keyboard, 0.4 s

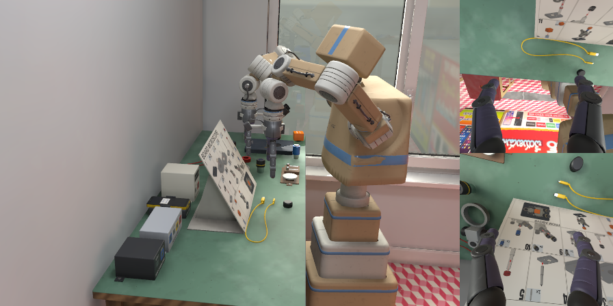R 74 592 1794, -1 100 0, 1 0 -100, 126, tips 0 -74 146, 0 73 147. L 134 545 1468, 0 100 0, 0 0 100, 126, tips 0 75 146, 0 -74 147. Base. Camera 785, 0 33 95, 100 -1 0

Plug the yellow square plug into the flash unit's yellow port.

R> d12 f19 s14 k1 q13 j6 x19 thumb 0 12 -1 index 0 -10 -1
